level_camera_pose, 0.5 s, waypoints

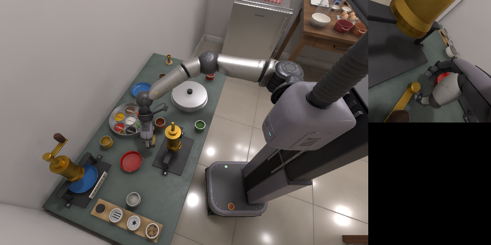R -130 741 370, 0 100 -1, 1 -1 -100, 36, tips 13 15 104, 20 64 105, 5 64 105, -8 34 56. Base. Camera 1652, 2 84 54, 100 -3 0
R467685343500600499501499400036t500500500i500500500m500500500r500500500 B500500500

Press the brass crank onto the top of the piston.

R467686342500600500502500400036r500500501
